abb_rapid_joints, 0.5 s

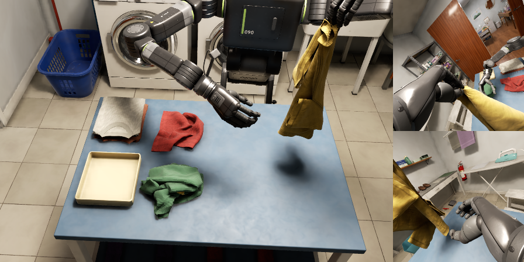R joints 84 43 -77 91 119 -36 29, 532 -20 268, -29 81 -51, 93 37 6, 44, tips 15 18 124, 21 76 125, 4 76 125, -12 77 121, -27 79 109. L joints 129 43 -80 70 133 -74 -22, 484 149 563, 18 -38 -91, -39 82 -42, 0, tips 15 -42 124, 22 -55 126, 5 -51 125, -13 -47 122, -28 -49 109. Torso joints 285. Base. Camera 1363 -101 1034, -68 -7 -73, -12 99 2
T_ROB_R: MoveAbsJ [84.2,42.8,-76.8,91.4,119.2,-36.2,29.4], vmax, fine, tool0;
T_ROB_R: g_MoveTo 43.5;
T_ROB_R: Set_thumb [15.3,17.7,124.3];
T_ROB_R: Set_index [20.9,76.3,124.8];
T_ROB_R: Set_middle [4.0,76.1,124.9];
T_ROB_R: Set_ring [-12.4,76.6,121.3];
T_ROB_R: Set_little [-27.2,78.9,108.8];
T_ROB_L: MoveAbsJ [128.5,43.1,-79.7,70.3,133.2,-73.6,-22.4], vmax, fine, tool0;
T_ROB_L: g_MoveTo 0.0;
T_ROB_L: Set_thumb [15.3,-42.4,124.5];
T_ROB_L: Set_index [22.3,-54.6,126.5];
T_ROB_L: Set_middle [4.9,-51.4,125.3];
T_ROB_L: Set_ring [-12.6,-46.6,122.0];
T_ROB_L: Set_little [-27.8,-49.0,109.1];
Set_torso [285.4];
Set_base [0.0,0.0,0.0];

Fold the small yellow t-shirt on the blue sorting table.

T_ROB_R: MoveAbsJ [81.3,36.1,-80.2,90.2,115.3,-19.0,44.0], vmax, fine, tool0;
T_ROB_R: g_MoveTo 43.8;
T_ROB_R: Set_thumb [15.4,17.5,124.3];
T_ROB_R: Set_index [20.9,76.5,124.9];
T_ROB_R: Set_ring [-12.4,76.9,121.3];
T_ROB_R: Set_little [-27.1,78.8,108.9];
T_ROB_L: Set_thumb [21.7,-87.1,95.1];
T_ROB_L: Set_index [19.0,-26.9,112.1];
T_ROB_L: Set_middle [5.0,-38.3,118.1];
T_ROB_L: Set_little [-27.5,-49.4,109.0];
